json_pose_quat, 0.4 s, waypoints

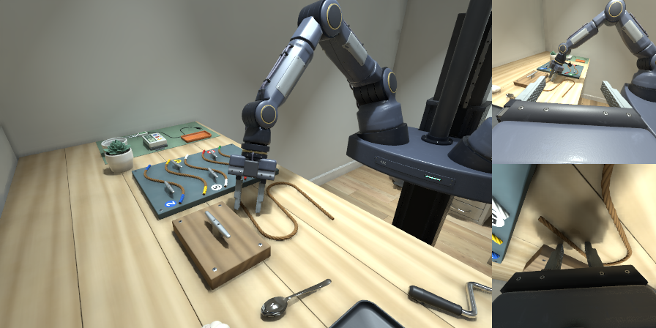R 651 -195 818, 37 19 -91, -63 77 -9, 42. L 454 178 1036, 13 -99 -7, -99 -13 2, 110. Camera 978 198 1186, -57 -69 -44, -76 65 -3
{"right": {"position": [0.651, -0.195, 0.818], "rotation": [0.211, -0.335, 0.918, 0.029], "gripper": 0.042}, "left": {"position": [0.454, 0.178, 1.036], "rotation": [0.454, 0.554, -0.478, 0.509], "gripper": 0.110}}

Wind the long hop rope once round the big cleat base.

{"right": {"position": [0.651, -0.195, 0.817], "rotation": [0.211, -0.336, 0.918, 0.028], "gripper": 0.002}, "left": {"position": [0.454, 0.178, 1.037], "rotation": [0.453, 0.553, -0.478, 0.509]}}
